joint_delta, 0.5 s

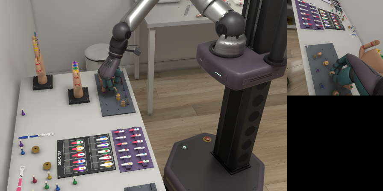R joints 73 66 62 105 -69 34 -5, 491 -165 804, -18 -10 -98, 89 40 -21, 4, tips 15 38 124, 23 57 125, 6 55 125, -10 43 56, -22 42 52. Torso joints 653. Base. Camera 922 966 1629, -37 -72 -58, -90 44 1

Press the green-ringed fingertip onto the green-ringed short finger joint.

R503507496503488486481496t501506498i499496499m500496498r500500500l501499501
